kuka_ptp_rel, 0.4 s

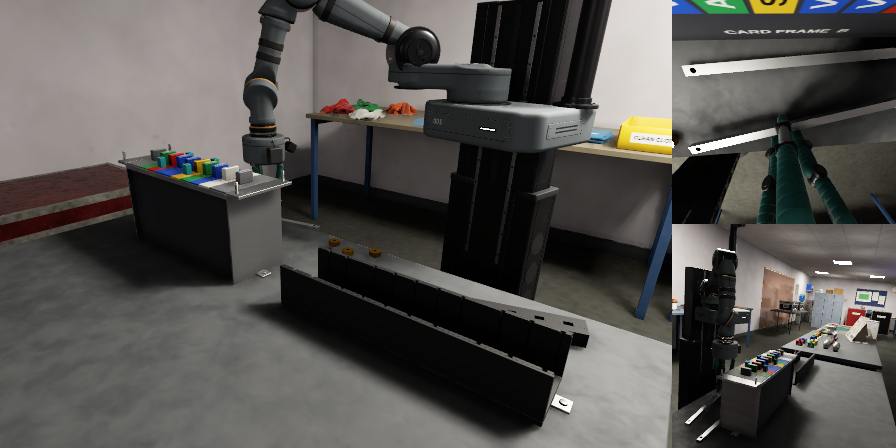R joints 58 -30 57 108 -4 17 -88, 456 -295 36, -1 1 -100, 82 -57 -1, 22. Torso joints 806. Base. Camera 941 623 408, -57 -74 -36, -80 60 2

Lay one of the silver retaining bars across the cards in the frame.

PTP_REL {A1 -0.58, A2 0.92, A3 -15.19, A4 3.05, A5 -3.91, A6 14.15, A7 -3.76}
GRIP(0.0)
